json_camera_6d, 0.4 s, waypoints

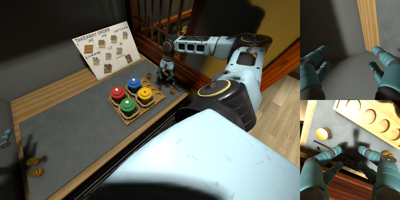R 102 -159 710, 0 55 83, -94 -29 19, 30, tips 18 -23 131, 19 23 131, -19 23 131, -19 -23 131. L -543 84 357, -45 -54 71, -2 80 59, 83, tips 19 50 131, 19 -49 131, -19 -50 131, -19 50 131. Base. Head -45 57. Camera 1475, 0 -54 -84
{"right": {"position": [0.102, -0.159, 0.710], "rotation": [-0.349, 0.781, -0.518, -0.937, -0.294, 0.190], "gripper": 0.030, "thumb": [0.018, -0.023, 0.131], "index": [0.019, 0.023, 0.131], "middle": [-0.019, 0.023, 0.131], "ring": [-0.019, -0.023, 0.131]}, "left": {"position": [-0.543, 0.084, 0.357], "rotation": [0.893, -0.249, 0.374, -0.025, 0.804, 0.595], "gripper": 0.083, "thumb": [0.019, 0.050, 0.131], "index": [0.019, -0.049, 0.131], "middle": [-0.019, -0.050, 0.131], "ring": [-0.019, 0.050, 0.131]}, "base": [0.000, 0.000, 0.000], "head": [-0.786, 0.993]}

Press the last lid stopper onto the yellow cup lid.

{"right": {"position": [0.186, -0.172, 0.750], "rotation": [-0.351, 0.785, -0.511, -0.936, -0.293, 0.193], "gripper": 0.029, "thumb": [0.018, -0.023, 0.131], "index": [0.019, 0.023, 0.131], "middle": [-0.019, 0.023, 0.131], "ring": [-0.019, -0.023, 0.131]}, "left": {"position": [-0.543, 0.084, 0.357], "rotation": [0.893, -0.251, 0.373, -0.023, 0.803, 0.595], "gripper": 0.083, "thumb": [0.019, 0.051, 0.131], "index": [0.019, -0.049, 0.131], "middle": [-0.019, -0.050, 0.131], "ring": [-0.019, 0.050, 0.131]}, "base": [0.000, 0.000, 0.000], "head": [-0.784, 0.994]}
